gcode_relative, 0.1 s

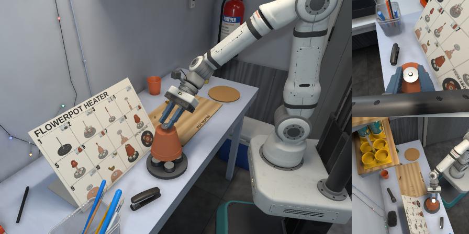R 498 94 1001, 47 60 -65, 79 -61 0, 28. Camera 366 763 1500, 12 -81 -57, -99 -15 0

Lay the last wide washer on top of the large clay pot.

G91 G1 X0.0 Y0.0 Z-3.0 A0.0 B0.3 C0.0 S20.3
